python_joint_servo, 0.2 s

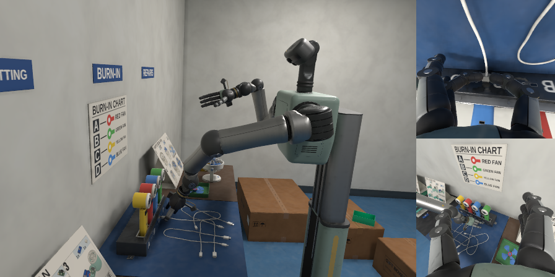R joints 7 57 55 144 -84 9 -165, 448 -312 559, 81 49 -33, 51 -86 -1, 126, tips 0 -75 145, 23 74 147, 0 74 147, -23 74 147. L joints 77 0 -123 69 -39 -25 62, 617 -50 30, 47 -11 -88, 13 99 -6, 10, tips 0 15 129, 23 -78 145, 0 -12 131, -23 -78 145. Torso joints 852. Base. Camera 403 1210 724, 3 -97 -23, -100 -4 5
right.servo_j([0.118, 0.998, 0.963, 2.517, -1.463, 0.161, -2.874])
right.gripper.move(0.126)
right.move_thumb(0.000, -0.075, 0.145)
right.move_index(0.023, 0.074, 0.147)
right.move_middle(0.000, 0.074, 0.147)
right.move_ring(-0.023, 0.074, 0.147)
left.servo_j([1.342, 0.002, -2.145, 1.203, -0.673, -0.445, 1.085])
left.gripper.move(0.010)
left.move_thumb(0.000, 0.015, 0.129)
left.move_index(0.023, -0.078, 0.145)
left.move_middle(0.000, -0.012, 0.131)
left.move_ring(-0.023, -0.078, 0.145)
torso.move(0.852)
base.move(0.000, 0.000, 0.000)

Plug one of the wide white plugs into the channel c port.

right.servo_j([0.118, 0.999, 0.962, 2.516, -1.462, 0.160, -2.875])
left.servo_j([1.342, 0.000, -2.145, 1.194, -0.672, -0.441, 1.082])
left.gripper.move(0.000)
left.move_thumb(0.000, -0.001, 0.118)
left.move_middle(0.000, 0.013, 0.112)
